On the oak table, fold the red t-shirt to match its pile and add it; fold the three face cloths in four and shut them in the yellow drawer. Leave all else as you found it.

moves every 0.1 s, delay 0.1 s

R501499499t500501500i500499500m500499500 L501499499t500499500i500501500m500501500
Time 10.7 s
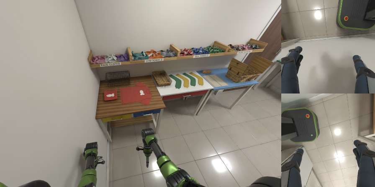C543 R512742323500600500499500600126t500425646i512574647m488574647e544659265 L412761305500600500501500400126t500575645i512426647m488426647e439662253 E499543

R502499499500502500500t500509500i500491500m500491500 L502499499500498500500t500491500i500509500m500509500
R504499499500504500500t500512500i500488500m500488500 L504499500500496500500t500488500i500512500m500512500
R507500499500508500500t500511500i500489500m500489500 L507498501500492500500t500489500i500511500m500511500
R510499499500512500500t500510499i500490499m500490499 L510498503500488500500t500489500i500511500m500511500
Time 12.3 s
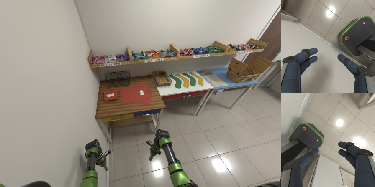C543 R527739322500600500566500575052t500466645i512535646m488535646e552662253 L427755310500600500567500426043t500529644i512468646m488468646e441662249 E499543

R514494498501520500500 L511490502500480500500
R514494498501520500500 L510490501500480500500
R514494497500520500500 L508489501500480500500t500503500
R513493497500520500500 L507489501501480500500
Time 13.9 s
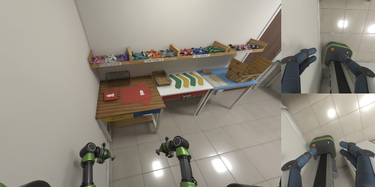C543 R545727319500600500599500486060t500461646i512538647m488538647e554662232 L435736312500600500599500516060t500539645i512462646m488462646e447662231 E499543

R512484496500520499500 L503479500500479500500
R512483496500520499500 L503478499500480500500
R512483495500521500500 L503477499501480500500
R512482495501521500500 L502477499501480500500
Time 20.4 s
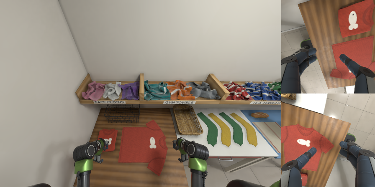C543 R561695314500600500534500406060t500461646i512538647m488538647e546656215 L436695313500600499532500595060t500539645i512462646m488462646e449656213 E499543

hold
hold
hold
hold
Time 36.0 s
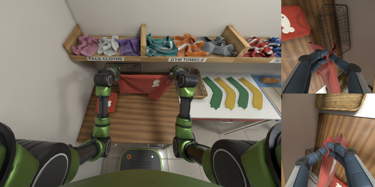C558 R556644380501585553527551418000t500490645i512505646m488506646e555653264 L458644382501585553534450579000t500510645i512494646m488494646e445653266 E500557

R500478498505501500500 L500478498505500500500
R500483499 L500483499504500500500
R500490499502500500500 L500490499
hold
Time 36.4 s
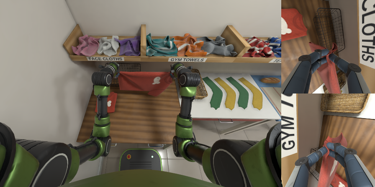C558 R556637380502582557526555421000t500490645i512505646m488506646e555653265 L458637382501582558534445576000t500510645i512494646m488494646e445653267 E500557

hold
hold
hold
hold
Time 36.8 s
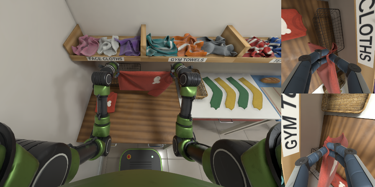C558 R556636380501582558527555421000t500490645i512505646m488506646e555653265 L458636382502581558534445576000t500510645i512494646m488494646e445653268 E500557

hold
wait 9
R500503497 L499502497
R500507495499500500500 L499506494499500500500
R500512491497500500500 L499512491497500500500
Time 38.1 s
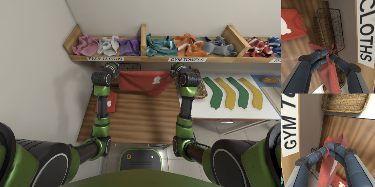C558 R556637379501582558527555421000t500490645i512505646m488506646e555653265 L458637382502582558534445576000t500510645i512494646m488494646e445653267 E500557

R500516488496500500500 L500516489496500500500
R500519485496500500500 L500520486496500500500
R500521484496500500500 L500522484495500500500
R500522483495500500500 L499522483495500500500
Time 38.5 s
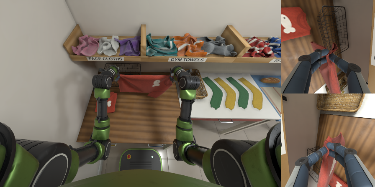C558 R556643375501584554527552419000t500490645i512505646m488506646e555654261 L458643378501584554534449579000t500510645i512494646m488494646e445654264 E500557

R500523482495500500500 L499522482495500500500
R500523481495500500500 L499522481496500500500
R500522481495500500500 L500522480496499500500
R500521480495500500500 L500521480495500500500
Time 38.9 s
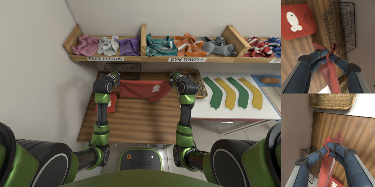C558 R555651369501587549527547416000t500490645i512505646m488506646e554655254 L458651372501587549534453582000t500510645i512494646m488494646e444655257 E500557

R499521480496500500500 L500521480495500500500
R499521479496500500500 L499521480495500500500
R499521479495500500500 L499520479496500500500
R500520479495500500500 L499520479496500500500
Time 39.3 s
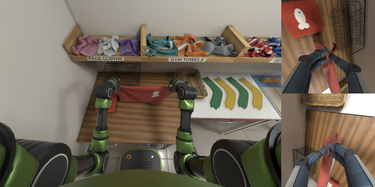C558 R555659363501590544527542413000t500490645i512505646m488506646e554656247 L458659365501590544534459584000t500510645i512494646m488494646e444656250 E500557

R500520479495500500500 L500520479496500500500
R500520479496500500500 L500520479495500500500
R500520479497500500500 L500521479496500500500
R500520479497500500500 L499520479496500500500
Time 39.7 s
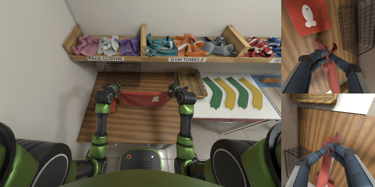C557 R556667356501592539528537411000t500490645i512505646m488506646e555657241 L458667358501592539533463587000t500510645i512494646m488494646e445657243 E500557

R500520479497500500500 L499521478497500500500
R499520478497500500500 L499520478497500500500
R499520478497500500500 L499520478497500500500
R499519478497500500500 L499520479497500500500
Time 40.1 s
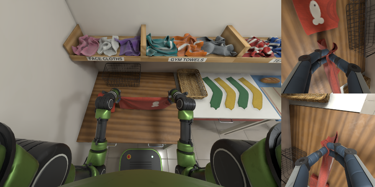C557 R556675349501593536527534410000t500490645i512505646m488506646e554656233 L458675350501594535533466588000t500510645i512494646m488494646e444656235 E500557

R500519479497500500500 L500520479497500500500
R500520478497501500500 L500520478497500500500
R500520478497500500500 L500519478497500500500
R500519478497500500500 L499519478497500500500
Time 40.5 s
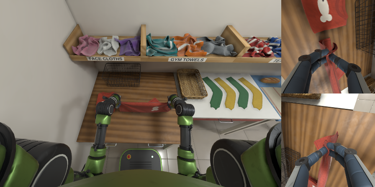C557 R555682342501595532527531409000t500490645i512505646m488506646e554655225 L458682343501595532533470589000t500510645i512494646m488494646e443655227 E500557

R500519478497500500500 L499519478497500500500
R500519478497500500500 L499520478497500500500
R500520478497500500500 L500519478497500500500
R500520477497500500500 L500519478
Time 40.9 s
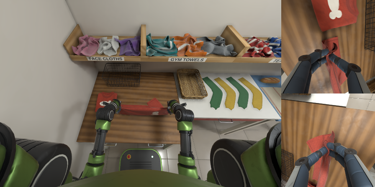C557 R555689334501596529527527408000t500490645i512505646m488506646e553653218 L458689336501596528533473590000t500510645i512494646m488494646e442653220 E500557

R500520478497500500500 L500519477497500500500
R499519478497500500500 L499519478
R499519478 L499520478497500500500
R500519478498500500500 L499520478
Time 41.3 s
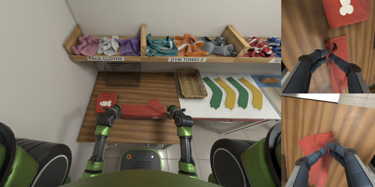C557 R555696327501597525527524407000t500490645i512505646m488506646e552651211 L458696328501597525533476591000t500509645i512494646m488494646e441651213 E500557

R500520478 L500520478498500501500
R500520478498500500500 L500520478
R500520478 L500520478499500500500
R500520478498500500500 L499520478498500500500
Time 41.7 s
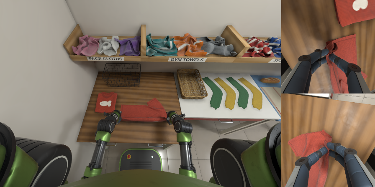C557 R555703319501597523527522406000t500490645i512505646m488506646e551648205 L458703320500597523534478592000t500509645i512494646m488494646e439649207 E500557

R500520478 L499519478
R500519478 L500519478498500500500
R500519478499500500500 L500519477
R500518477498501500500 L499518477
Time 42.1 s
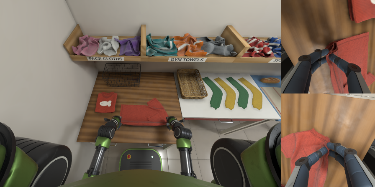C557 R555710311501598522527521406000t500490645i512505646m488506646e550645199 L458710313500598521534480592000t500509645i512494646m488494646e438646201 E500557

R500518477 L499517477499500500500
R499517476 L499517477
R500516476 L500516476499500500500
R500514477 L500515477
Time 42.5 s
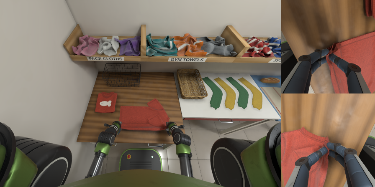C557 R555716303501598520527519406000t500490645i512505646m488506646e549642194 L457716305500598520534481592000t500509645i512494646m488494646e435643196 E500557

R500512479 L500513478
R500510483 L500510483
R500508486 L500507487
L500504493
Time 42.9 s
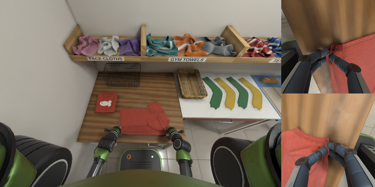C557 R555721296501598520527519406000t500490645i512505646m488506646e547638189 L457721298500598520534481592000t500509645i512494646m488494646e432640192 E500557

hold
hold
R500500500
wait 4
R500501501 L500501501
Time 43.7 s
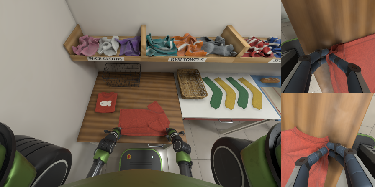C557 R555721295501598520527519406000t500490645i512505646m488506646e546637188 L457721296500598520534481592000t500509645i512494646m488494646e431639191 E500557

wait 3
Ri500477487m500476487 Lt500472483i500523488
Rt500519489i500487492m500486492 Lt500481489i500513492m500514492
Rt500499497i500506498m500505498 Lt500501497i500495498m500495498
Rt500485501i500519500m500518500 Lt500516501i500482500m500482500
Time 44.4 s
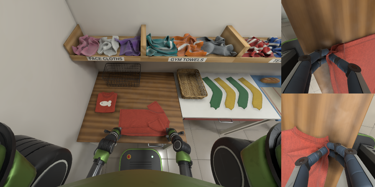C557 R554722295501598520527519406000t500490644i512505646m488506646e546638188 L457722296500598520534481592000t500509644i512493646m488493646e431639192 E500557

Rt500481502i500521501m500521501 Lt500519502i500480501m500480501
Rt500481502i500519501m500519501 Lt500520502i500481501m500481501
Rt500492501i500509501m500509501 Lt500508501i500492501m500491501
Ri500502500m500502500 Lt500502500m500498500
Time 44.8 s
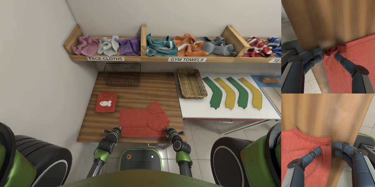C557 R555722295501598520527519406037t500472646i512526646m488526646e546638188 L457722296500598520534481592037t500528645i512474646m488474646e431639192 E500557

Rt500502500 Lt500498500
L500499501i500501500
R501499500t500501500
L500498501
R500498500
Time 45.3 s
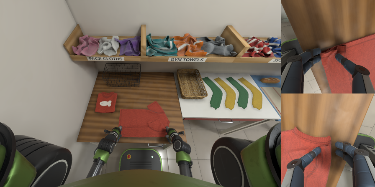C557 R555721295501598520527519406037t500473646i512526647m488526647e546638188 L457722297500598520534481592037t500527645i512473647m488474647e431639192 E500557

R500498501 L500498500
R500497501 L500498500
R500497500 L500497500
R500496500 L500496500
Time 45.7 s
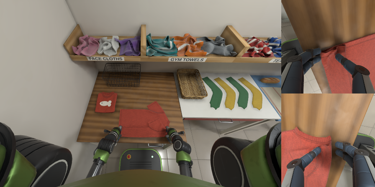C557 R555721295501598520527519406036t500473646i512526647m488526647e546638188 L457721297500598520534481592037t500527645i512473647m488474647e431639191 E500557

R500495500 L501494500
R500494500 L501494500
L500495500
hold
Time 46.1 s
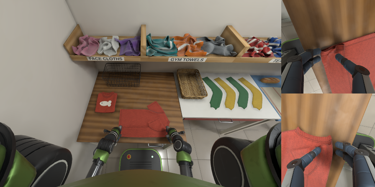C557 R555719295501598520527519406036t500473646i512526647m488526647e546637188 L457719296500598520534481592037t500527645i512473647m488474647e431639191 E500557

L500499501
hold
hold
R500492503498500500500 L500493502498500500500
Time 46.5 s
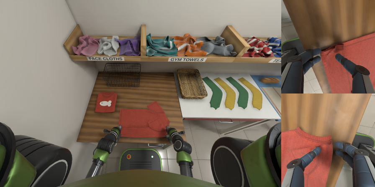C557 R555719295501598520527519406036t500473646i512526647m488526647e546637188 L457719297500598520533481592037t500527645i512473647m488474647e431638191 E500557

R500484505496500500500 L499484504496501500500
R499476510493499501500 L499476507493501500500
R499474514491499501500 L499474510492502501500
R498480519492499500500 L500480513493502501500
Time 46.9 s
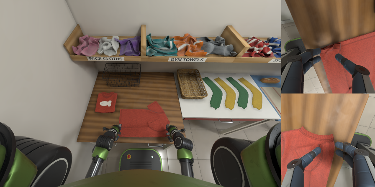C557 R554713297500599515527514405036t500473646i512526647m488526647e547638189 L457713298500599515534486593037t500527645i512474647m488474647e433639191 E500557

R497489522495499500500 L499489517495502500500
R495496526497498500500 L500496519496502500500
R494498529498497500500 L500498521497502500500
R493498532498497500500 L500498523498502500500
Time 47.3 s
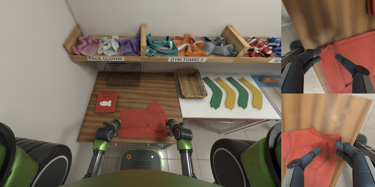C557 R553709305500600509529508405036t500473646i512526647m488526647e551643196 L457709303500600508537492593037t500527645i512474647m488474647e438643197 E500557

R492498535498497500500 L500498525498502500500
R491499538498497500500 L500499527498502500500
R490499541498497500500 L501499528498502500500
R489499544498497500500 L500499531498502500500
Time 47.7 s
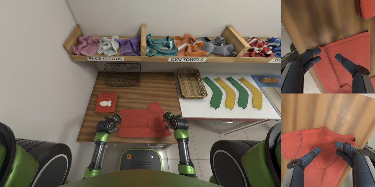C557 R550709317500600506533506406036t500473646i512526647m488526647e554650209 L457709312500600506539495592037t500527645i512474647m488474647e441648206 E500557

R488498546498497500500 L500499533498502500500
R487499549498497500500 L500499535
R486499552498497500500 L501499537498502500500
R485499555499497500500 L501499539498502500500
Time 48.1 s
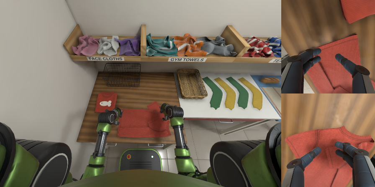C557 R546708333500600503536503407036t500473646i512526647m488526647e556655226 L457708324500600503541497591037t500527645i512474647m488474647e443653218 E500557

R484498557499497500500 L500499541498502500500
R484498556499497500500 L500499540499502501500
R485498553499497500500 L500499538499502501500
R488499544499498500500 L501499531
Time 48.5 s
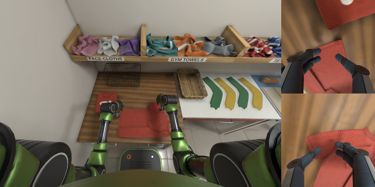C557 R540708353500600501539501408036t500473646i512526647m488526647e555657248 L457708338500600501543499590037t500527645i512474647m488474647e444656234 E500557

R490499533 L501499523499501500500
R494499519500499500500 L500499513
hold
R500499501
